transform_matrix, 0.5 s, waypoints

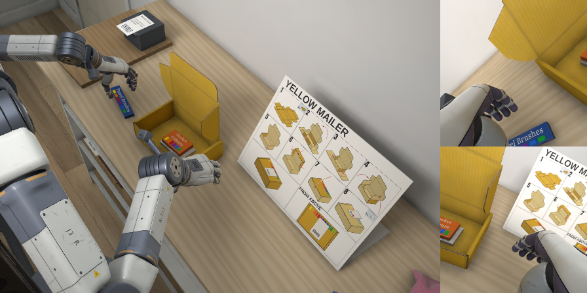R 411 -229 987, 1 24 -97, 100 -4 0, 86, tips 15 -4 125, 21 97 126, 4 97 125, -12 98 121, -27 95 107. L 441 202 955, 1 0 -100, -100 8 -1, 57, tips 15 -11 124, 21 -83 125, 4 -83 125, -13 -83 122, -28 -85 109. Base. Camera 72 -798 1907, 38 51 -77, 80 -60 0
right matrix: 0.035 0.999 0.008 0.411 0.970 -0.036 0.242 -0.229 0.242 -0.001 -0.970 0.987; gripper: 0.086; thumb: 0.015 -0.004 0.125; index: 0.021 0.097 0.126; middle: 0.004 0.097 0.125; ring: -0.012 0.098 0.121; little: -0.027 0.095 0.107
left matrix: -0.083 -0.997 0.006 0.441 -0.997 0.083 0.002 0.202 -0.002 -0.006 -1.000 0.955; gripper: 0.057; thumb: 0.015 -0.011 0.124; index: 0.021 -0.083 0.125; middle: 0.004 -0.083 0.125; ring: -0.013 -0.083 0.122; little: -0.028 -0.085 0.109
base: 0.000 0.000 0.000

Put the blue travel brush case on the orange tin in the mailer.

right matrix: 0.035 0.999 0.008 0.411 0.970 -0.036 0.241 -0.229 0.241 -0.001 -0.970 0.987; thumb: 0.015 -0.004 0.124; middle: 0.004 0.098 0.125; ring: -0.012 0.098 0.122; little: -0.027 0.098 0.105
left matrix: -0.171 -0.985 0.002 0.449 -0.985 0.171 -0.003 0.227 0.002 -0.002 -1.000 0.931; thumb: 0.015 -0.012 0.124; ring: -0.012 -0.083 0.121
